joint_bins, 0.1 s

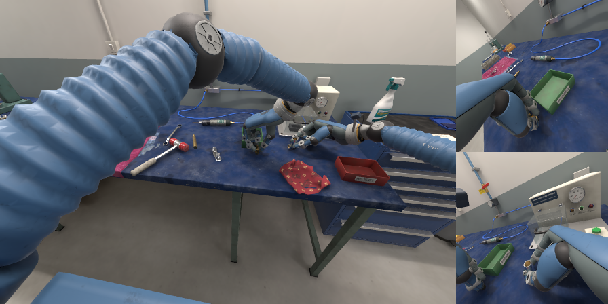R joints 78 49 95 75 126 34 -166, 847 -220 37, -7 78 -62, 100 8 0, 7, tips 26 51 197, 30 97 200, 11 72 101, -18 68 90. L joints 116 -19 39 54 -62 -86 125, 771 -28 46, 0 0 -100, -34 -94 0, 4, tips 26 -56 197, 41 -84 199, 11 -87 199, -18 -68 90. Torso joints 192. Camera 109 9 491, 79 13 -59, 16 -99 -1

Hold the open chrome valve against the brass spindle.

128 128 128 128 128 128 128 0 128 128 128 128 128 128 128 128 128 128 128 128 128 128 128 128 128 128 128 0 128 128 128 128 128 128 128 128 128 128 128 128 128
